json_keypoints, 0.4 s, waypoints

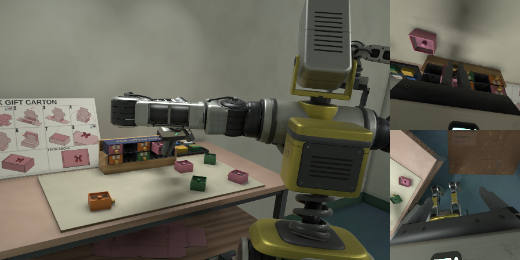R 352 -197 342, 0 0 -100, 0 -100 0, 110. L 352 445 109, 32 25 -91, -61 79 0, 12. Base. Camera -832 280 490, 97 5 -23, 7 -99 9
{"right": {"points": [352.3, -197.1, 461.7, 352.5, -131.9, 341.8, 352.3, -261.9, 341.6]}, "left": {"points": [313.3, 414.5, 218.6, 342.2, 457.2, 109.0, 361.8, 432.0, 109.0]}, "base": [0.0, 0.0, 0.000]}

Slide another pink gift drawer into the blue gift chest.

{"right": {"points": [352.3, -196.9, 461.7, 352.5, -131.7, 341.8, 352.3, -261.7, 341.6]}, "left": {"points": [321.9, 420.2, 218.2, 354.5, 458.0, 108.7, 366.8, 442.2, 108.7]}}
